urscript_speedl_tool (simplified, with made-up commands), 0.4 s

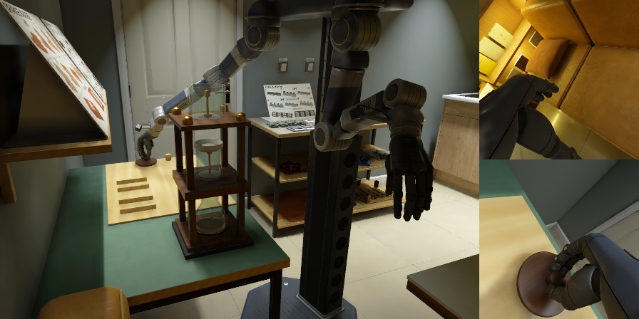R -447 501 1548, 0 100 0, -78 0 63, 16, tips 15 31 124, 24 63 125, 7 62 126, -10 40 62, -21 40 56. L 332 309 655, 0 100 0, 21 0 98, 96, tips 15 12 123, 21 -106 124, 4 -106 125, -13 -107 122, -28 -104 102. Base. Camera 547, 0 32 95, 100 0 0

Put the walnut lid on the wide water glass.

right: speedl(in_tool([0.000, 0.001, -0.027, 0.00, 0.00, 0.00]), a=5)
right: rq_move(252)
right: set_thumb([0.000, 0.000, 0.000])
right: set_index([0.000, 0.000, 0.000])
right: set_middle([0.000, 0.000, 0.000])
right: set_ring([0.000, 0.002, -0.007])
right: set_little([-0.001, -0.001, -0.006])
left: speedl(in_tool([0.000, 0.000, 0.000, 0.00, 0.00, 0.00]), a=5)
left: rq_move(0)
left: set_thumb([0.000, 0.000, 0.000])
left: set_index([0.000, 0.000, 0.000])
left: set_middle([0.000, 0.000, 0.000])
left: set_ring([0.000, 0.000, 0.000])
left: set_little([0.000, 0.000, 0.000])
set_base([0.000, 0.000, 0.000])
